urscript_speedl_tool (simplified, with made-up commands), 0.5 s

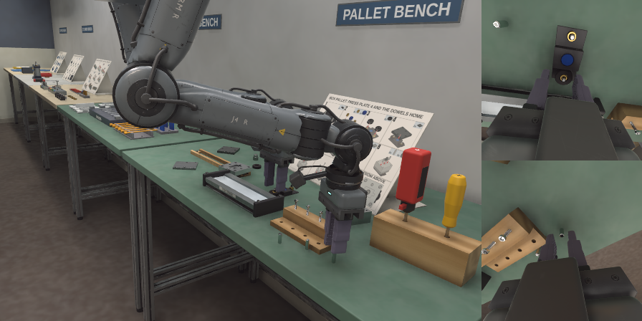R 201 363 662, 0 100 0, 20 0 -98, 22. L 113 374 1014, 0 100 0, 57 0 -82, 41. Base. Camera 408, 1 29 96, 100 -4 0

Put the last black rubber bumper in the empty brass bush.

right: speedl(in_tool([0.000, 0.000, 0.000, 0.00, 0.00, 0.00]), a=5)
right: rq_move(194)
left: speedl(in_tool([0.082, -0.165, -0.038, 0.00, 0.00, 0.02]), a=5)
left: rq_move(130)
set_base([0.000, 0.000, 0.000])
